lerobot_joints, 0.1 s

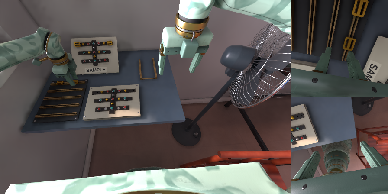R joints 104 35 -80 113 -124 125 35, 421 -127 242, 0 0 -100, 0 -100 0, 90. L joints 90 42 -95 70 -124 95 -90, 582 332 53, 0 6 -100, 100 0 0, 35. Torso joints 310. Base. Camera 147 -5 506, 55 -4 -83, -8 -100 0
{"right_j1.pos": 104.2, "right_j2.pos": 35.5, "right_j3.pos": -80.2, "right_j4.pos": 113.4, "right_j5.pos": -123.8, "right_j6.pos": 124.9, "right_j7.pos": 35.5, "right_grip.pos": 82, "left_j1.pos": 89.7, "left_j2.pos": 41.7, "left_j3.pos": -94.9, "left_j4.pos": 69.8, "left_j5.pos": -124.4, "left_j6.pos": 95.3, "left_j7.pos": -89.6, "left_grip.pos": 32, "t1.pos": 310.4, "forward.pos": 0.0, "left.pos": 0.0, "turn_left.pos": 0.0}

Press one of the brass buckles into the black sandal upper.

{"right_j1.pos": 104.2, "right_j2.pos": 35.5, "right_j3.pos": -80.2, "right_j4.pos": 113.4, "right_j5.pos": -123.8, "right_j6.pos": 124.9, "right_j7.pos": 35.5, "right_grip.pos": 82, "left_j1.pos": 88.3, "left_j2.pos": 39.7, "left_j3.pos": -92.9, "left_j4.pos": 59.8, "left_j5.pos": -120.1, "left_j6.pos": 93.1, "left_j7.pos": -97.3, "left_grip.pos": 32, "t1.pos": 310.4, "forward.pos": 0.0, "left.pos": 0.1, "turn_left.pos": 0.0}
